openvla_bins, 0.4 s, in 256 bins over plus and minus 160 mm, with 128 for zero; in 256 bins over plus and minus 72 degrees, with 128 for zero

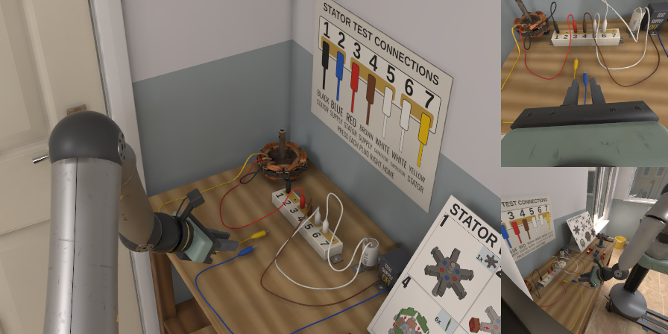R -46 150 1427, 68 16 72, 58 49 -66, 21. Camera 1859, -2 -80 -60

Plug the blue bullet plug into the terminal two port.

131 129 132 128 128 128 49
